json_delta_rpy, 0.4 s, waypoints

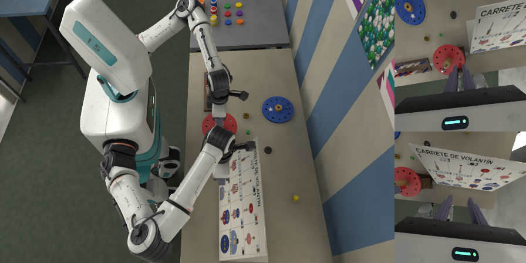R 379 -249 315, 0 0 -100, -8 -100 0, 48. L 390 -14 273, -1 1 -100, -10 -100 -1, 13. Base. Camera 358 -588 1226, -5 49 -87, 100 -4 -8

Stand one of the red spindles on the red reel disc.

{"right": {"position": {"x": -0.1, "y": 0.1, "z": -0.2}}, "left": {"position": {"x": -0.1, "y": -0.5, "z": -63.9}, "rotation": {"roll": -0.2, "pitch": -0.3, "yaw": 0.3}, "grip": 0.06}, "base": {"forward": 0.0, "left": 0.1, "turn_left": 0.0}}
